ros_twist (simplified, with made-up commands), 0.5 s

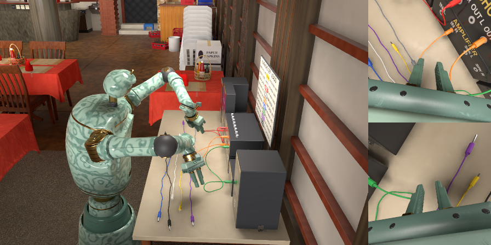R 526 -153 89, 34 -37 -86, -73 -68 1, 24. L 529 231 180, 35 36 -87, 73 -69 0, 24. Base. Camera 508 -1412 1013, -4 90 -43, 100 4 0

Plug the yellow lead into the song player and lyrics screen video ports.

right_twist: {linear: {x: -0.077, y: -0.064, z: -0.007}, angular: {x: -0.09, y: -0.07, z: -0.65}}
right_gripper: {position: 0.024}
left_twist: {linear: {x: -0.069, y: 0.122, z: -0.044}, angular: {x: 0.10, y: -0.07, z: 0.70}}
left_gripper: {position: 0.024}
cmd_vel: {linear: {x: 0.000, y: 0.000}, angular: {z: 0.000}}
